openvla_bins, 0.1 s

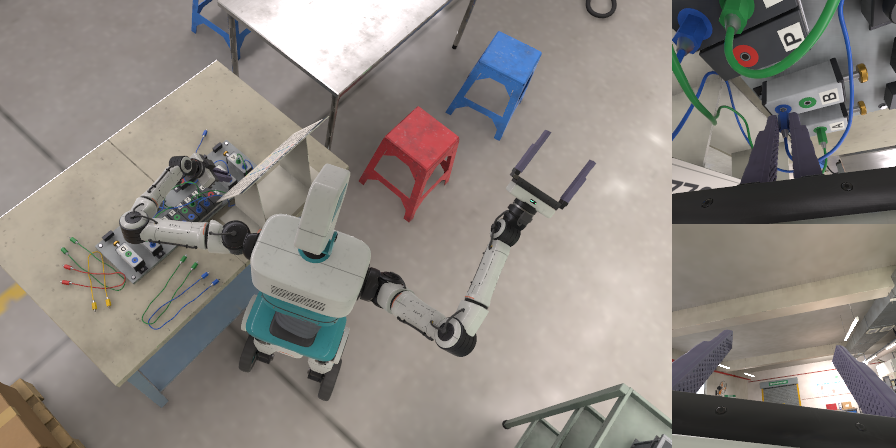R 581 -185 1420, 53 -81 -25, 84 53 11, 128. L -417 -180 2165, 44 8 89, -55 -76 34, 14. Base. Camera 1995, 10 -43 -90

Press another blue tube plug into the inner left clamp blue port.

128 128 128 128 128 128 255 127 129 129 128 126 127 0 128 128 128
